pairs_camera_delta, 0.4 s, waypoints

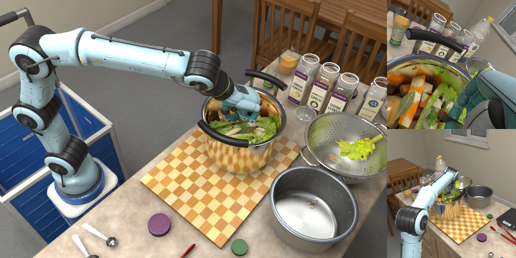R 136 -27 958, 2 66 75, 95 -23 19, 0, tips 21 45 128, 22 63 129, 8 53 77, -12 50 68, -26 48 62. Camera 888, -2 -66 -75

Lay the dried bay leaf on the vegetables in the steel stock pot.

position x=+0 y=+34 z=+41 rotation rx=+0.0 ry=+0.1 rz=+0.0 thumb thumb_x=+1 thumb_y=+4 thumb_z=-2 index index_x=+0 index_y=-2 index_z=+0 middle middle_x=+0 middle_y=-1 middle_z=+1 ring ring_x=+0 ring_y=+0 ring_z=+0 little little_x=+0 little_y=+1 little_z=+0
